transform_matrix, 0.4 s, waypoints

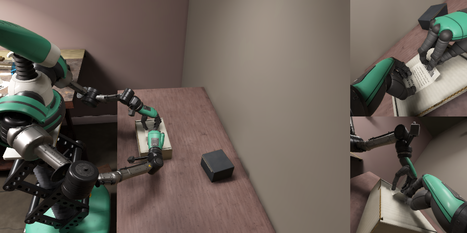R 512 -49 959, 12 78 -61, 10 60 79, 0, tips 14 40 124, 23 49 125, 6 53 124, -10 43 55, -22 42 51. L 513 28 949, 5 -2 -100, -100 4 -5, 31, tips 15 -23 124, 21 -69 125, 4 -69 125, -12 -70 121, -28 -72 110. Base. Camera 404 -933 1805, 18 76 -63, 98 -19 6
right matrix: -0.988 0.095 0.122 0.512 0.155 0.601 0.784 -0.049 0.001 0.794 -0.609 0.959; gripper: 0.000; thumb: 0.014 0.040 0.124; index: 0.023 0.049 0.125; middle: 0.006 0.053 0.124; ring: -0.010 0.043 0.055; little: -0.022 0.042 0.051
left matrix: -0.037 -0.998 0.050 0.513 -0.999 0.036 -0.024 0.028 0.022 -0.050 -0.998 0.949; gripper: 0.031; thumb: 0.015 -0.023 0.124; index: 0.021 -0.069 0.125; middle: 0.004 -0.069 0.125; ring: -0.012 -0.070 0.121; little: -0.028 -0.072 0.110
base: 0.000 0.000 0.000

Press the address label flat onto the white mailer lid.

right matrix: -0.988 0.095 0.120 0.512 0.153 0.601 0.785 -0.049 0.003 0.794 -0.608 0.959; thumb: 0.018 0.049 0.121; index: 0.023 0.047 0.124; middle: 0.006 0.049 0.122; ring: -0.010 0.043 0.056; little: -0.021 0.042 0.051
left matrix: -0.036 -0.998 0.045 0.513 -0.999 0.036 -0.016 0.029 0.015 -0.045 -0.999 0.934; gripper: 0.017; thumb: 0.016 -0.036 0.121; index: 0.021 -0.063 0.124; middle: 0.004 -0.067 0.124; little: -0.028 -0.072 0.109
